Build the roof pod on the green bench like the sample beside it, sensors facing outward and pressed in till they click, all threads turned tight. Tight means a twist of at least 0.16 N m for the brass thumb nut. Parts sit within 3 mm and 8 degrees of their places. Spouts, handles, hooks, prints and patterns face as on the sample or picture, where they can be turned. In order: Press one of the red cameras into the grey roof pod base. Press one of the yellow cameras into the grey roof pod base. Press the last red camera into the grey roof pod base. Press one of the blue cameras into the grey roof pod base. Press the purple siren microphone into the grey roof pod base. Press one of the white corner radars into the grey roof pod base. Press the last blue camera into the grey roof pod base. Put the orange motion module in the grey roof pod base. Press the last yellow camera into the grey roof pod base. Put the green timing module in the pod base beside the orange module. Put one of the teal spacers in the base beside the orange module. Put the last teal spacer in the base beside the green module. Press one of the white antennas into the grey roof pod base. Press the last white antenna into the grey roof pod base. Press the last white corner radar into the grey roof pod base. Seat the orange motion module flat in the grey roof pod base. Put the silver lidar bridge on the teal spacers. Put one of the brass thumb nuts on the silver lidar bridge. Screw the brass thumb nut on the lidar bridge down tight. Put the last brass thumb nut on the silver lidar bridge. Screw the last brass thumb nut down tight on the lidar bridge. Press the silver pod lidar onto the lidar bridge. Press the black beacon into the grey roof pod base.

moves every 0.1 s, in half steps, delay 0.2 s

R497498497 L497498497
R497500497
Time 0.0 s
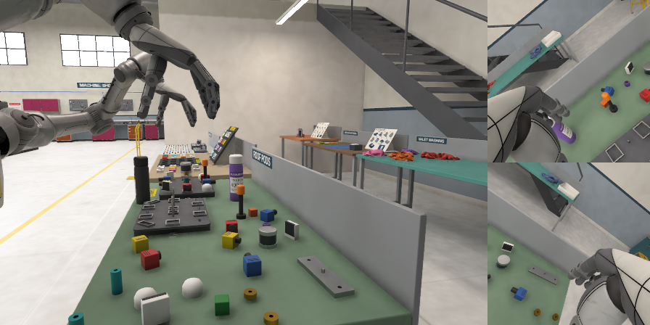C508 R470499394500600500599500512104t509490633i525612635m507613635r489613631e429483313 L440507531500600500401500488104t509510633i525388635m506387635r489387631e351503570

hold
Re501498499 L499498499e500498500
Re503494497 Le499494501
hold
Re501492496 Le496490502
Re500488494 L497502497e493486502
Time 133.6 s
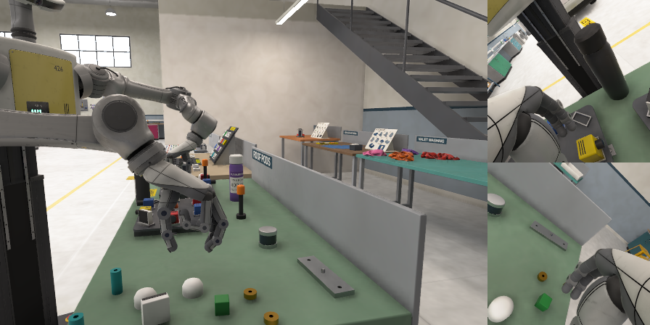C508 R479557378500600491599501510046t514520634i525582636m507582635r489543571e367499365 L439558544500600498591501542045t514480634i526419636m507418636r489457571e424479624

R531544504496500496500 L526476510500462500500e488476513
R514528502497500497500 L527474508500464500500e487480515
R503514500 L526474510500464500500
L526474510500462500500
L529474510499462499500
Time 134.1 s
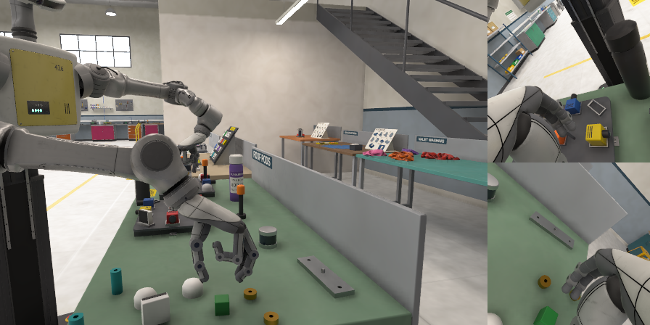C508 R490571380501599488599501511046t514520634i525582636m507582635r489543571e378506376 L447551547500600499569501573045t514480634i526419636m507418636r489457571e418471630

L529476510499464499500
L526476510500464500500
L526474510500462500500
L527474508501462499500
L527474508501464499500
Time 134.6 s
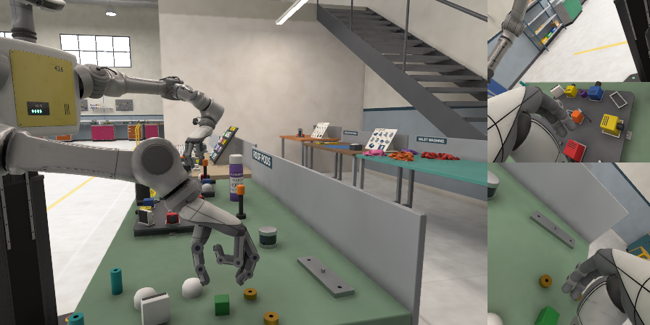C508 R490572380501599488599500511046t514520634i525582636m507582635r489543571e378506376 L455545550500600499543501591045t514480634i526419636m507418636r489457571e414467634

L526474510500464500500
L528474511500462500500
L529474510500462500500
L527474508500464497500
L526474510500464497500e492478503
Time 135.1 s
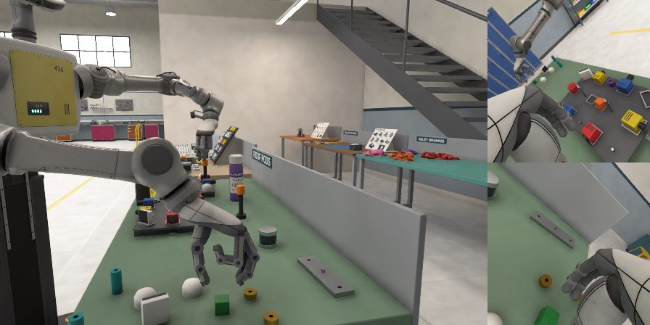C508 R490572380501599488599500511046t514520634i525582636m507582635r489543571e378507376 L464538553500600500505500600045t514480634i526419636m507418636r489457571e409460637

L526474510500462500500
L527474508500462500500
L527476508500464500500
L526476510500464500500
L526476510501462499500
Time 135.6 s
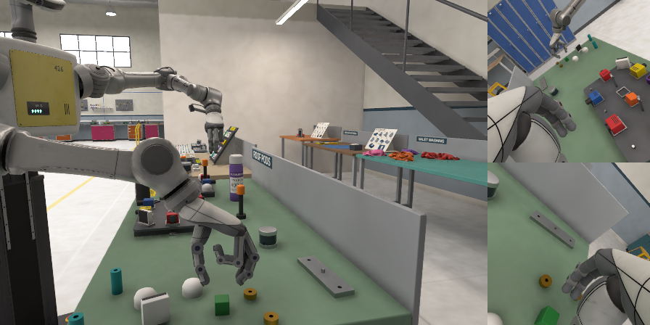C508 R490572380501599488599500511046t514520634i525582636m507582635r489543571e378506376 L471532555500600500473500596045t514480634i526419636m507418636r489457571e406455639

L526478510501462499500
L527478508499462499500
L527480508499464499500
L526482510501464499500
L525488509501466499500
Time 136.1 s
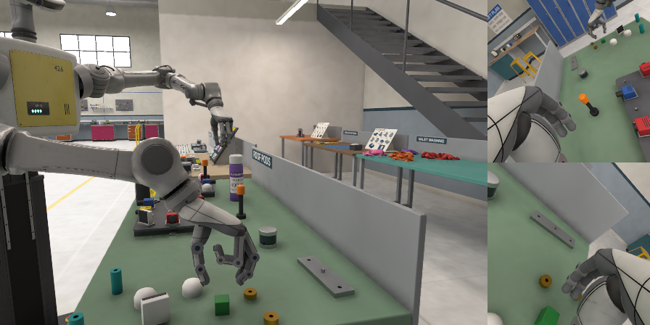C508 R490572380501599488599500511046t514520634i525582636m507582635r489543571e378506376 L479526558500600500442500581045t514480634i526419636m507418636r489457571e404453639

L522492506500468500500
L514498505500476500500
L507500504500486500500
L501500501
hold
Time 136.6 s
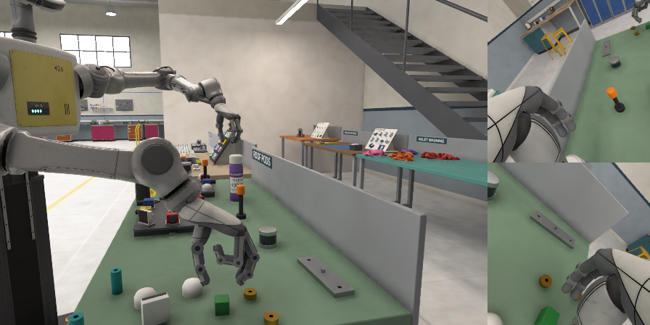C508 R490572380501599488599500511046t514520634i525582636m507582635r489543571e378506376 L486524561499600500420499560045t514480634i526419636m507418636r489457571e405455639

L497498500501500499500
hold
hold
hold
hold
